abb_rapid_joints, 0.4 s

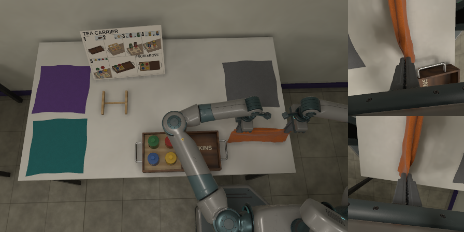R joints 89 37 -83 117 100 -98 -7, 494 -144 113, -12 0 -99, 99 -3 -12, 3. L joints 93 30 -87 114 101 -94 -8, 500 100 113, -12 0 -99, -99 3 12, 3. Torso joints 636. Base. Camera 141 436 1417, 32 0 -95, -1 -100 0
T_ROB_R: MoveAbsJ [89.5,36.5,-82.5,116.9,99.7,-97.6,-6.8], vmax, fine, tool0;
T_ROB_R: g_MoveTo 2.7;
T_ROB_L: MoveAbsJ [92.9,30.5,-87.0,113.7,100.6,-94.0,-7.8], vmax, fine, tool0;
T_ROB_L: g_MoveTo 2.8;
Set_torso [635.6];
Set_base [0.0,0.0,0.0];

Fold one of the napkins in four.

T_ROB_R: MoveAbsJ [85.8,33.2,-83.8,101.5,103.6,-100.1,-18.0], vmax, fine, tool0;
T_ROB_R: g_MoveTo 3.1;
T_ROB_L: MoveAbsJ [88.9,26.9,-88.2,98.1,105.0,-97.2,-19.3], vmax, fine, tool0;
T_ROB_L: g_MoveTo 0.0;
Set_base [-0.1,0.0,0.0];
